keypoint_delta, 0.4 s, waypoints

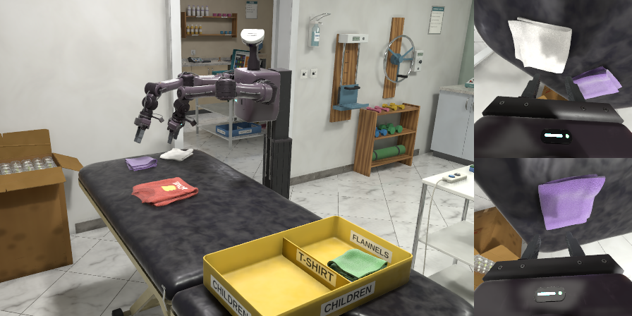R -518 620 2190, -30 90 -30, 44 -15 -89, 51. L -338 619 2222, -29 92 26, -36 15 -92, 51. Base. Camera 1576, 0 31 95, 100 -2 0

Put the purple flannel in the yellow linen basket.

R499590494500501500500501500 L500591492500500501499499501 B500500500
